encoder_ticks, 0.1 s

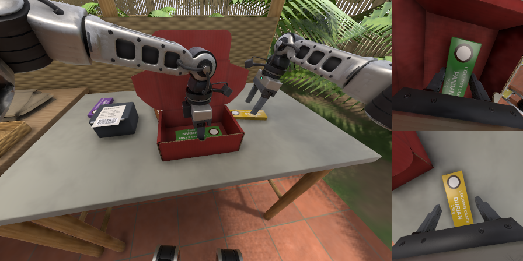R joints 95 27 -86 49 -77 91 -66, 597 -196 834, 0 26 -97, 100 -1 0, 80. L joints 115 12 -114 89 -64 74 -10, 440 11 815, -1 0 -100, -98 -20 1, 54. Torso joints 224. Base. Head 3 41. Camera 124 4 1105, 75 4 -66, 5 -100 0
3125,2352,1065,2603,1174,3085,1295,80,3356,2182,755,3060,1322,2888,1935,54,224,0,0,2048,2080,2518

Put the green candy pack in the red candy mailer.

3101,2359,1061,2621,1164,3057,1292,80,3342,2179,747,3063,1309,2873,1940,73,224,0,0,2048,2079,2518
